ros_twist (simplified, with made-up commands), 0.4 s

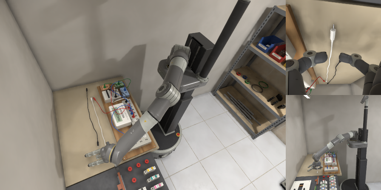R 667 287 906, 7 -42 -90, 100 6 5, 25, tips 0 -25 158, 30 124 158, 0 23 160, -30 125 157. Base. Camera 715 671 1952, -34 -55 -76, -90 41 11

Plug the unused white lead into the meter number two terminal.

twist: {linear: {x: 0.000, y: 0.000, z: -0.003}, angular: {x: -0.01, y: 0.01, z: 0.00}}
gripper: {position: 0.025}
thumb: {thumb_x: 0.000, thumb_y: 0.000, thumb_z: 0.000}
index: {index_x: 0.000, index_y: 0.000, index_z: 0.000}
middle: {middle_x: 0.000, middle_y: 0.000, middle_z: 0.000}
ring: {ring_x: 0.000, ring_y: 0.000, ring_z: 0.000}
cmd_vel: {linear: {x: 0.000, y: 0.000}, angular: {z: 0.000}}
